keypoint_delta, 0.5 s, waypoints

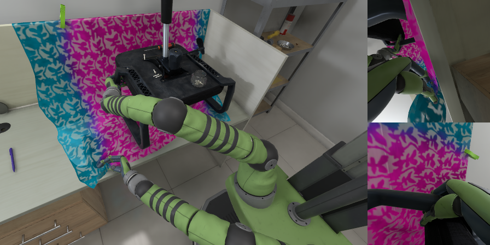R -260 612 778, 38 43 82, -75 -37 55, 5, tips 17 30 149, 23 52 141, 6 48 140. L -292 754 351, -98 21 3, -1 11 -99, 0, tips 19 -30 147, 23 -45 144, 8 -40 143. Camera 785, 8 76 65, 99 -11 0

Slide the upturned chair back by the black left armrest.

R500501500495502502503505496t500527495i497485494m499497499 L500499499499499498499499498t500462493i494521488m497511493
